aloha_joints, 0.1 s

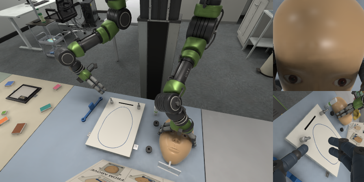R joints 29 -14 97 9 -103 -89, 324 -219 923, 16 77 -62, 54 46 71, 40, tips 0 -29 145, 12 28 147, -12 28 147. L joints -15 1 71 -40 -80 -73, 433 197 821, 0 -1 -100, 15 99 -1, 126, tips 0 80 141, 12 -78 144, -12 -79 143. Torso joints 822. Base. Camera 736 121 1425, -65 -23 -72, -28 96 -5
[-0.264, 0.010, 1.236, -0.699, -1.392, -1.273, 1.00, 0.000, 0.080, 0.141, 0.012, -0.078, 0.144, -0.012, -0.079, 0.143, 0.510, -0.247, 1.695, 0.153, -1.790, -1.547, 0.31, 0.000, -0.029, 0.145, 0.012, 0.028, 0.147, -0.012, 0.028, 0.147, 0.822, 0.000, 0.000, 0.000]

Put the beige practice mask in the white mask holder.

[-0.284, 0.020, 1.303, -0.635, -1.529, -1.178, 1.00, 0.000, 0.071, 0.145, 0.012, -0.070, 0.147, -0.012, -0.070, 0.147, 0.511, -0.248, 1.696, 0.152, -1.790, -1.547, 0.32, 0.000, -0.029, 0.145, 0.012, 0.028, 0.146, -0.012, 0.028, 0.146, 0.822, 0.000, 0.000, 0.000]
